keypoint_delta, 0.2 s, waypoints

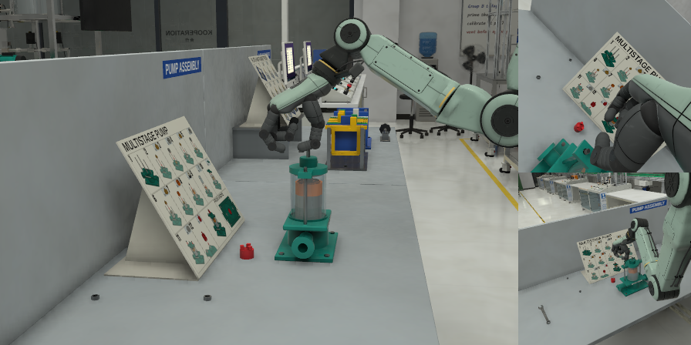R 63 227 1320, -2 100 0, -100 -2 -6, 11, tips 22 35 129, 23 78 130, 8 52 90, -13 49 80. Base. Camera 448, 0 20 98, 100 1 0

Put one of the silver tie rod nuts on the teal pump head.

R473526463495500499504500501t500500499i500500500m500500500r500500500 B500500500
